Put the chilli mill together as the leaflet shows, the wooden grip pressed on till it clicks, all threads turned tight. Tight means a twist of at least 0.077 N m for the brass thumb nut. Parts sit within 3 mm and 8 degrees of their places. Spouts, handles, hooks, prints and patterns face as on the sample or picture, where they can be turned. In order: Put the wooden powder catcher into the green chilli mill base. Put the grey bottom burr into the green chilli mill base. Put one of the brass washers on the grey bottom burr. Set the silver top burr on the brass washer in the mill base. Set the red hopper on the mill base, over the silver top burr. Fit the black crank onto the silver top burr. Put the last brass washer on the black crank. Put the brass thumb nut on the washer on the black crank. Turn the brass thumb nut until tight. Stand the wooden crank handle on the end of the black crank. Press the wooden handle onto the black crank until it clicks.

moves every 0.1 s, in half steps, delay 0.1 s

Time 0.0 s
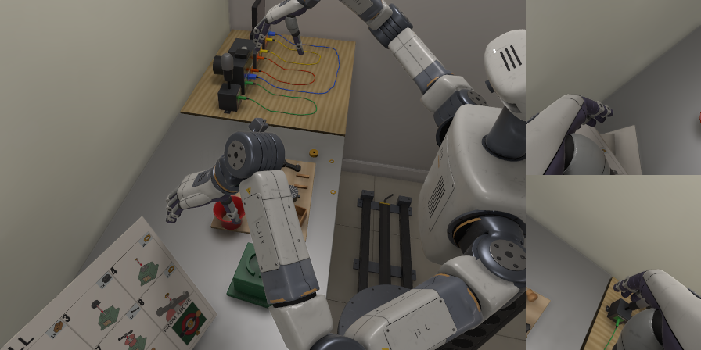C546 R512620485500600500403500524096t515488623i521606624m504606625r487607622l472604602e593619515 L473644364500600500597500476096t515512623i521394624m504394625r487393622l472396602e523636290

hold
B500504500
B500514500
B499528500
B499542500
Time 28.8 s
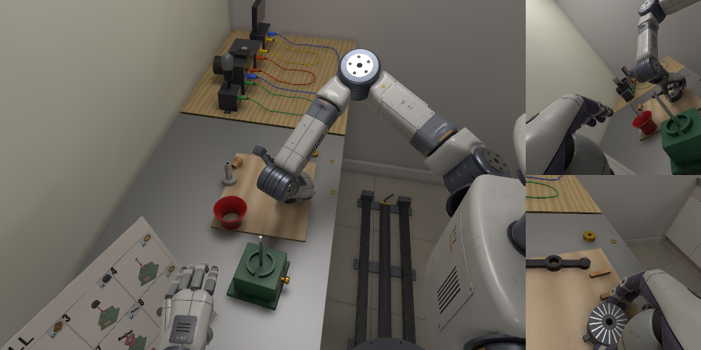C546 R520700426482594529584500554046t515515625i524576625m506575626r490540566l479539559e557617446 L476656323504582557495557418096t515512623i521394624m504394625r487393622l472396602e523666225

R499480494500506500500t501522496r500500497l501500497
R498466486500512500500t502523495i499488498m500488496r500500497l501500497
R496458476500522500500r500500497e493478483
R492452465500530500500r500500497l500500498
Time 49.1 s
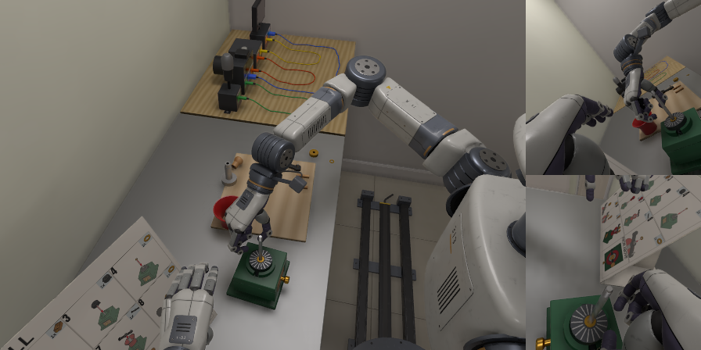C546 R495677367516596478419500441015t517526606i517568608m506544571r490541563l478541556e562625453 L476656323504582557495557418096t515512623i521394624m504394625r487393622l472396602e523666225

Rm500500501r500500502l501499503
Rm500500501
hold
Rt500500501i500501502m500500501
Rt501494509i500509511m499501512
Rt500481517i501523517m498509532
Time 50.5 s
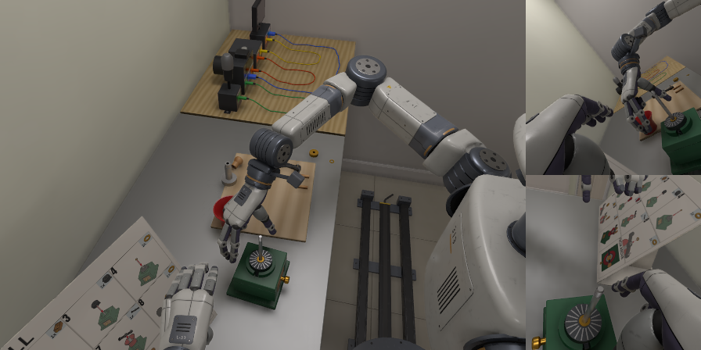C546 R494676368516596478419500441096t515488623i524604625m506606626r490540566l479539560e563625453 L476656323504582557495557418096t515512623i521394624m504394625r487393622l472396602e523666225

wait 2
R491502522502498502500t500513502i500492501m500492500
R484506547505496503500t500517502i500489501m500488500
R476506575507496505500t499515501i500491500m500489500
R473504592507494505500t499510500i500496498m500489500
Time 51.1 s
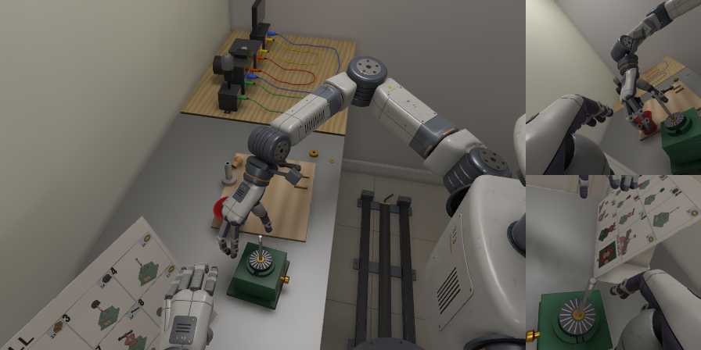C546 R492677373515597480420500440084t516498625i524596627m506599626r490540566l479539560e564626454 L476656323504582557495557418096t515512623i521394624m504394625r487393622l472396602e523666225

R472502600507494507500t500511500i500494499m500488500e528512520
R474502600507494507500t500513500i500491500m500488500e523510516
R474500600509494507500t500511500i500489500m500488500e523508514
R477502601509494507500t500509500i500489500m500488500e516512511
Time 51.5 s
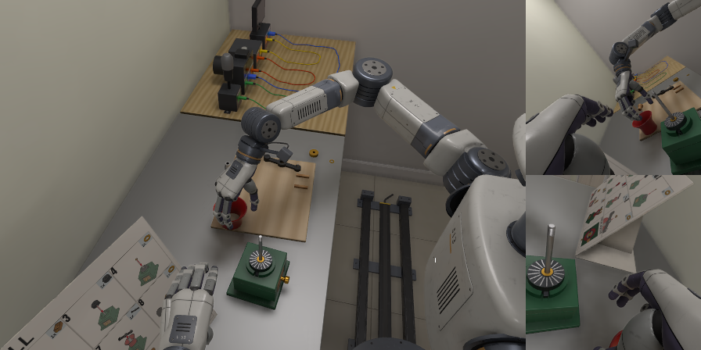C546 R487677393512598486423500436057t515513625i524587626m506584626r490540566l479539560e569629458 L476656323504582557495557418096t515512623i521394624m504394625r487393622l472396602e523666225

R477502601509492507500t500502500i500489500m500493500e516510510
R476502599507492507500t500502500i500495500m500494500
R476506599508494509500t500500499i500497500m500499500
R479508601508494509500t500505499i500497499m500497499r500500499l500500499
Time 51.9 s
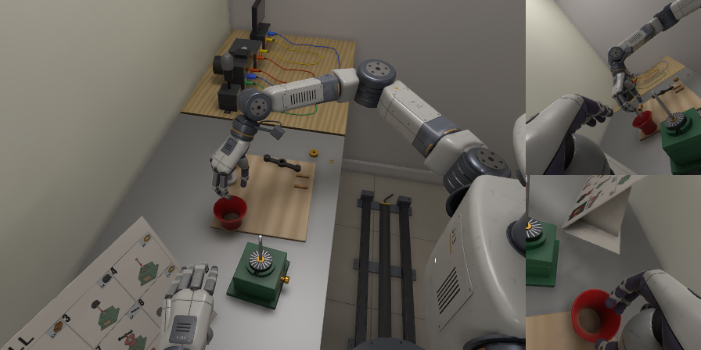C546 R482678414508599492426500433038t515520625i524574626m506573626r490540566l479539560e572632460 L476656323504582557495557418096t515512623i521394624m504394625r487393622l472396602e523666225

R479510601510494509500t500503500m500498500l500500499
R478512597509494507500t500503499m500497499e489506496
R481514578507494505500t500499500i500501500m500501500l500500501e489504494
R486510559505496505500t500503499i500498500m500498499l501500500e491504495
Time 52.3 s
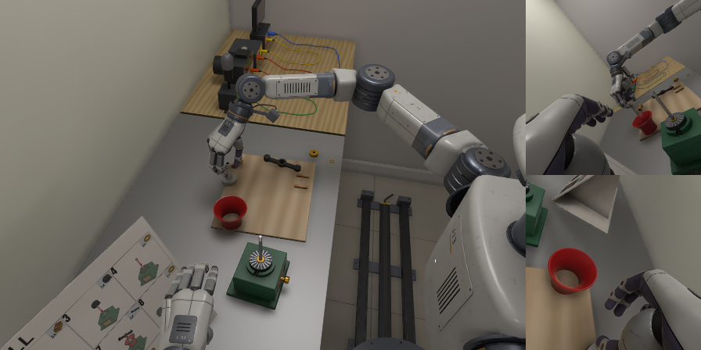C546 R477680435502600497429500429032t515524624i524571625m506570625r490540566l479539559e572635460 L476656323504582557495557418096t515512623i521394624m504394625r487393622l472396602e523666225

R493508532t500506499i500497500m500497499r500500497l501500497
R498502512l501500497
Rt500497501i500501500m500502501r500500501l500500501
Rr500500502l500500502
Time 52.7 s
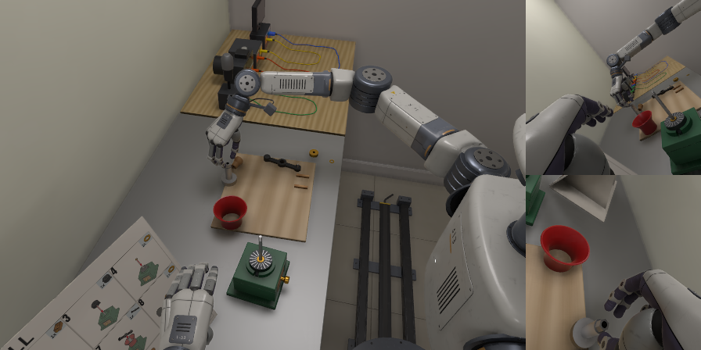C546 R475681443500600499430500428024t515529623i524568625m506567624r490540563l479539557e571635459 L476656323504582557495557418096t515512623i521394624m504394625r487393622l472396602e523666225

hold
R500508500r500501501l500500501
R500524500
R500534498
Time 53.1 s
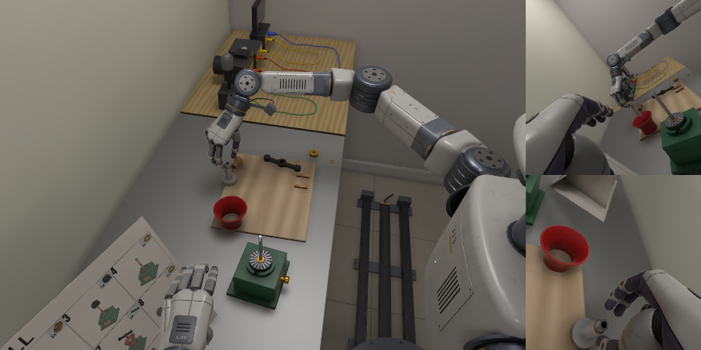C546 R475682443500600500430500428032t515523624i524570625m506570625r490540565l479539559e571636459 L476656323504582557495557418096t515512623i521394624m504394625r487393622l472396602e523666225

R500532498
R500526500
R500522500
R500518500t500505500i500497500m500495500
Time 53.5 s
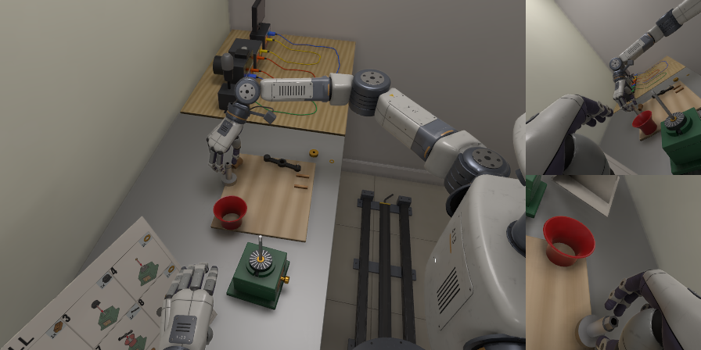C546 R475688443500600500430500428032t515523624i524570625m506570625r490540566l479539560e571639460 L476656323504582557495557418096t515512623i521394624m504394625r487393622l472396602e523666225

R500512500
Rt500505500i500497500m500495500
Rt500504500i500497500m500495500
Rt500504500i500497500m500495500
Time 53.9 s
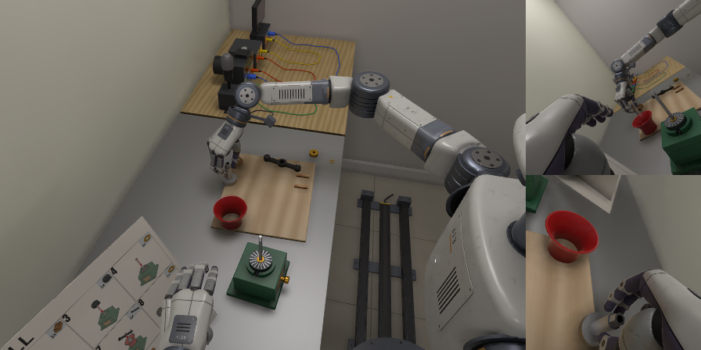C546 R475691443500600500430500428024t515528624i524568625m506566625r490540566l479539560e571640460 L476656323504582557495557418096t515512623i521394624m504394625r487393622l472396602e523666225

Rt500504500i500496500m500495500
Rt500504500i500496500m500495500
Rt500499500m500499500
Ri500496501
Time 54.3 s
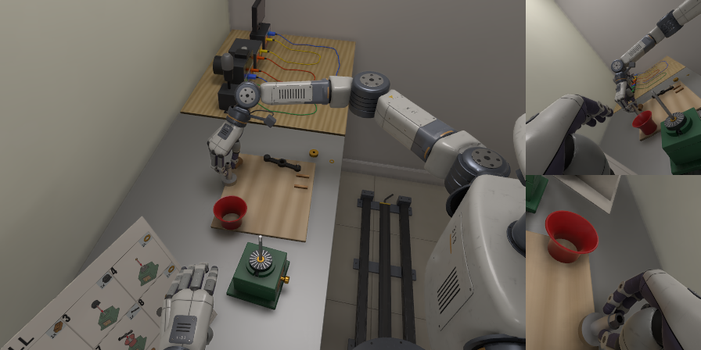C546 R475690443500600500430500428015t515531625i524563625m506560626r490540566l479539560e571640460 L476656323504582557495557418096t515512623i521394624m504394625r487393622l472396602e523666225

R500498498i500496500
R503486493i500495500
R506472487i500494500
R515458467500502500500t500501500i500495500
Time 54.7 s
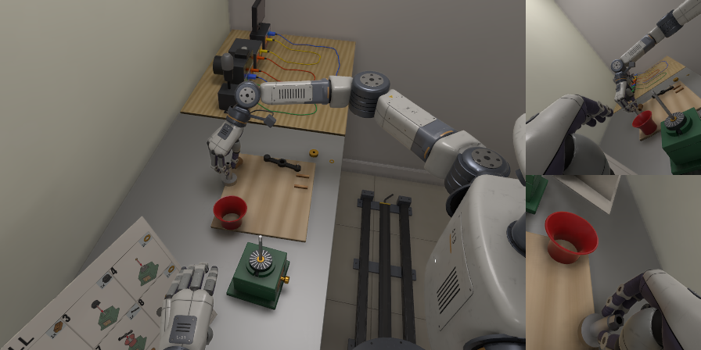C546 R475690442500600500430500428015t515529625i524559625m506561626r490540566l479539560e571639460 L476656323504582557495557418096t515512623i521394624m504394625r487393622l472396602e523666225

R523452445500506500500i500494500e526468512
R528442428500508500500t500506499i500497499m500497499
R531436420500508500500t501514496i499494497m500493497r500500498l500500498
R532434413500508500500t500506500i500498500m500495500r500499500l501500500
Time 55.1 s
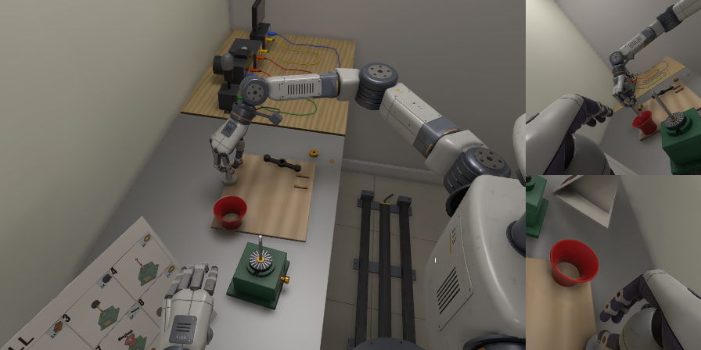C546 R479680432500600500428500431010t515531624i524552626m506560625r490540566l479539560e575634462 L476656323504582557495557418096t515512623i521394624m504394625r487393622l472396602e523666225

R530436412500510500500m500497501r500500501l500500501
R528436412500510500500t499499502m500498502r500500501l500500501
R527436410498508498500t500503500m500495500e496458490
R527438408498508498500t500505500e489454486
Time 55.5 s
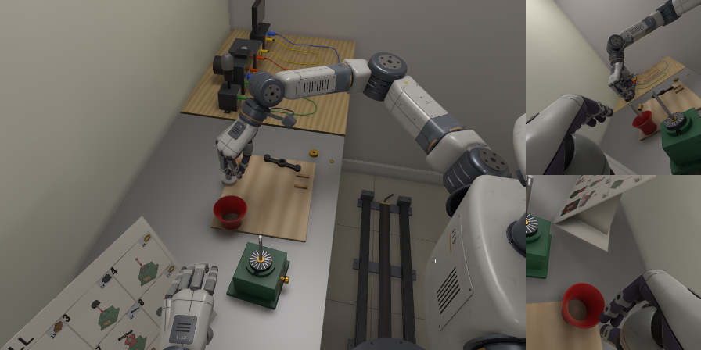C546 R485666414499600500423500436000t515537624i524550626m506554626r490540566l479539560e578627462 L476656323504582557495557418096t515512623i521394624m504394625r487393622l472396602e523666225

R525440407500510500500t500505499i499498499m500498499e487452482
R524442405500510500500t501512496i498494497m500495497r500500498l500500498
R524446405498508500500t502519492i497491496m499491495r500500497l501500497
R524452401498508498500t501511496i499495498m499495498r500500497
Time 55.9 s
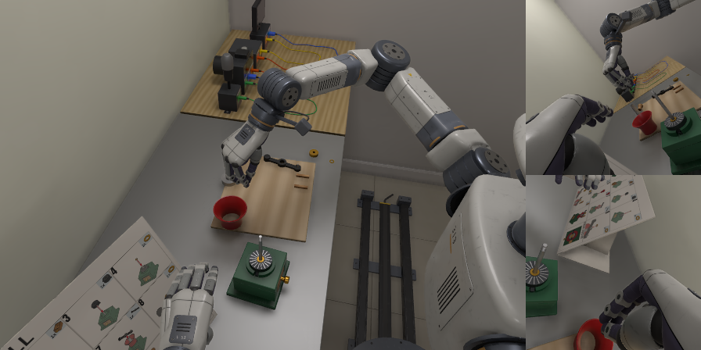C546 R492652393499600500419499441000t515542624i523549625m506550625r490540565l479539559e574615457 L476656323504582557495557418096t515512623i521394624m504394625r487393622l472396602e523666225

R523458399500510500500t501502500i500499500m500499500r500500497l501501497e469448461
R525468396500510500500t501502500r500500497e468448457
R524480401500508500500r500500497l500500498e470454456
R519496422498506500500t500503499r500501498l500500499e474470464
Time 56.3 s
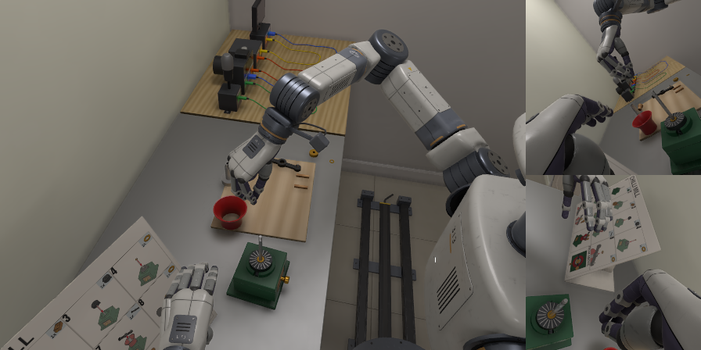C546 R496645374499600500416499446000t515542624i524550626m506550625r490540562l479540556e569607451 L476656323504582557495557418096t515512623i521394624m504394625r487393622l472396602e523666225

R514508449r500501499e482482475
R508510476r500501501
Rl500500501
hold
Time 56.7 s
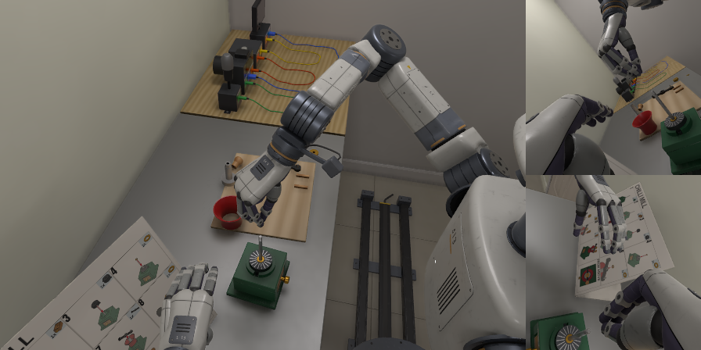C546 R499645362499600499414499448000t515541624i524550626m507550625r491541560l479540555e565603445 L476656323504582557495557418096t515512623i521394624m504394625r487393622l472396602e523666225

hold
hold
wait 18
R498504498504502499500
R497508496508504499500
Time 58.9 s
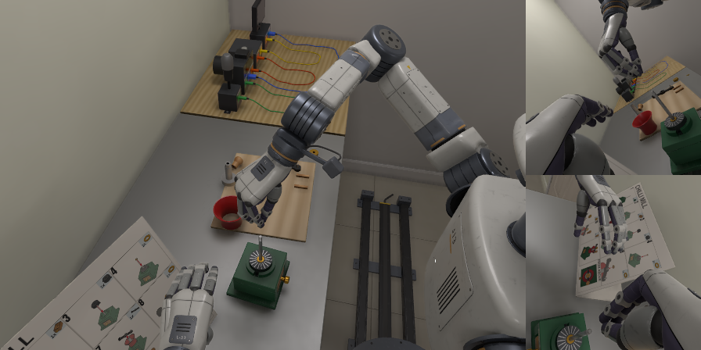C546 R499646362499600500414499449000t515541624i524550626m507550625r490541561l479540555e565603445 L476656323504582557495557418096t515512623i521394624m504394625r487393622l472396602e523666225

R497512494
R499514496
R500514500
R500514502
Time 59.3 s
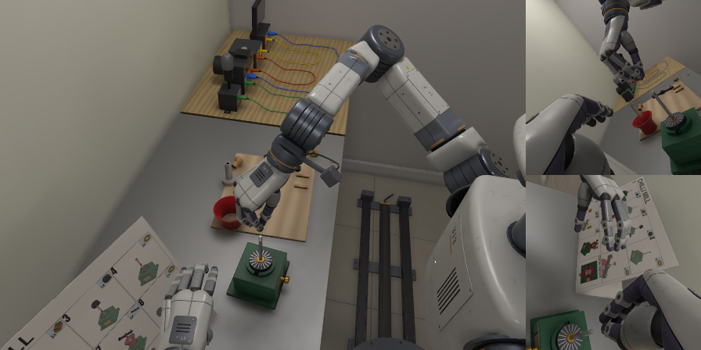C546 R499648361500600502414501450000t515541624i524550626m507550625r490541561l479540555e563602444 L476656323504582557495557418096t515512623i521394624m504394625r487393622l472396602e523666225

hold
hold
hold
hold
hold
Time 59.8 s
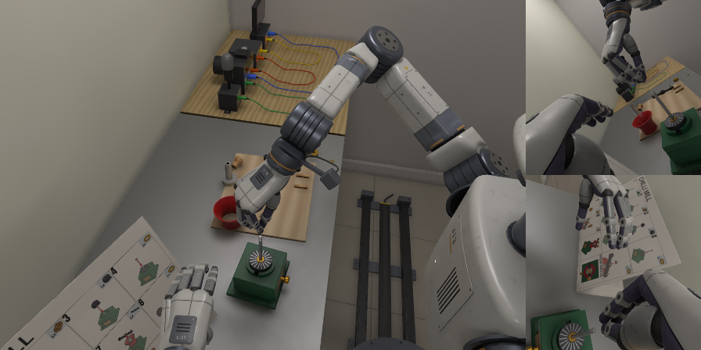C546 R499649362500600502414501450000t515541624i524550626m507550625r490541561l479540555e563603444 L476656323504582557495557418096t515512623i521394624m504394625r487393622l472396602e523666225

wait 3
R500522500
R500546500
R500562500
R500564500e490518502
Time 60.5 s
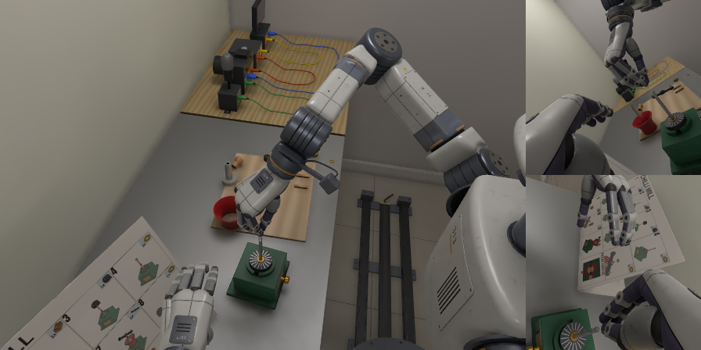C546 R499654362500600502413501450000t515541624i524550626m507550625r490541561l479540555e563605444 L476656323504582557495557418096t515512623i521394624m504394625r487393622l472396602e523666225

R500552500
R500558502t502511496i498495497m499495497
R494566501t503516493i497488495m499490495r499500499l500500499
R494574501t504518493i497487495m499489494r499500497l500501498
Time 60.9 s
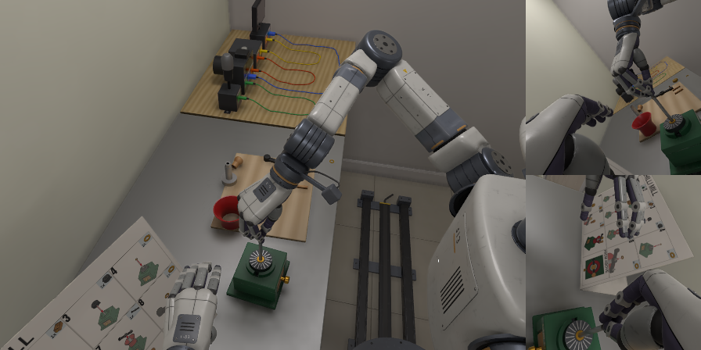C546 R499658361497600502413498450000t513544623i523550625m506552626r490541561l479540555e562606445 L478655323503582557494557418096t515512623i521394624m504394625r487393622l472396602e523666225

R492582501503500491500
R492588499i496491496r500501497l501501498
R492590499l500501498
R484508499500500498500t504516494r500501498 L482510499
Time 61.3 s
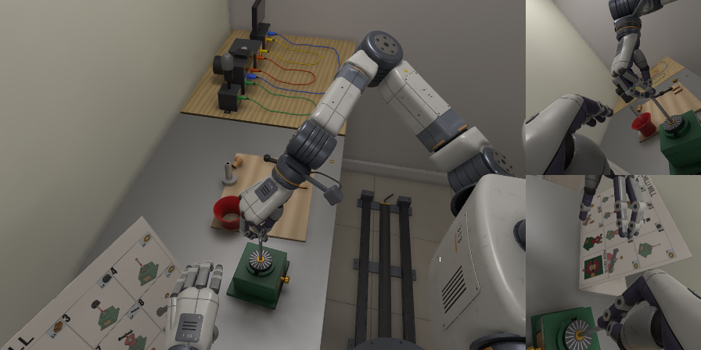C546 R500658362495600502413497450000t513546622i524544623m507553626r490542558l478541553e562607445 L479655323503582557494557418096t515512623i521394624m504394625r487393622l472396602e523666225

hold
R484510499
Rt504521491r500501499l500500499
hold
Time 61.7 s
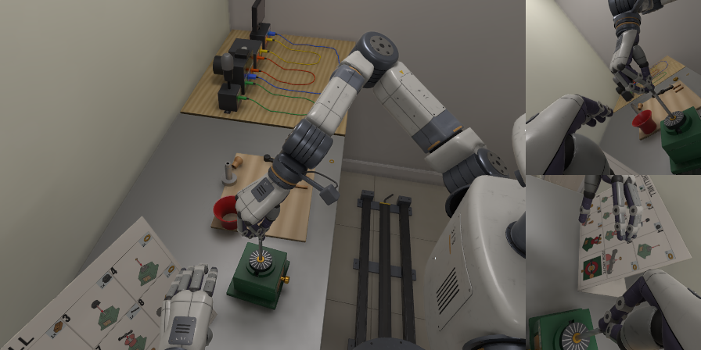C546 R498658361496600502413497450000t513543624i523543623m507550625r490542557l478542552e562607445 L477656323503582557495557418096t515512623i521394624m504394625r487393622l472396602e523666225

R492510499
Rt505518492i498496498m498491495
R494508501i499496498m498492495
R496506501
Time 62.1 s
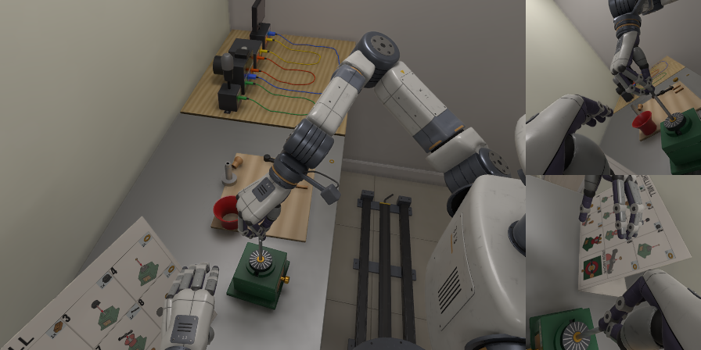C546 R498658361496600502413497450000t513543623i523543623m506550625r490543556l478542551e562607445 L477656323503582557495557418096t515512623i521394624m504394625r487393622l472396602e523666225

R496504501t504517492i499497498m499493496
R498502500i499498499
Rt503516492
R498500502t503515492i500498499m501494497 L498502500
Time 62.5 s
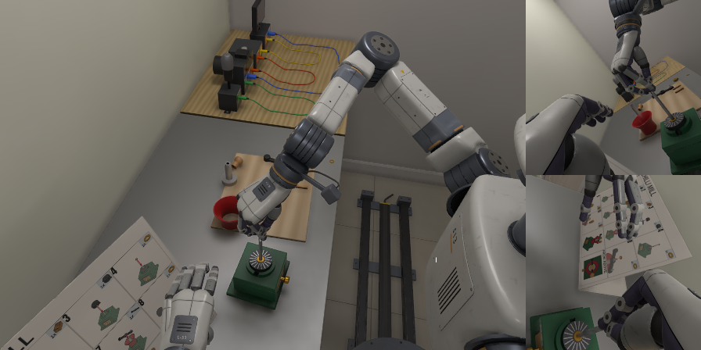C546 R499658362496600502413498450000t513544623i524542623m503549624r490543556l478542551e562607446 L477656323504582557495557418096t515512623i521394624m504394625r487393622l472396602e523666225

R497490505t502507496i502503501m502499499r500499502l501500501
R496478511500498500500t501491500i504516503m502511501r500497504l501499502e511490504
R489482532500496500500t501478502i504526504m502520502r500498508l501498507e519500515
R483496558500494500500t500477502i503524502m501521502r500499505l500498504e525518530
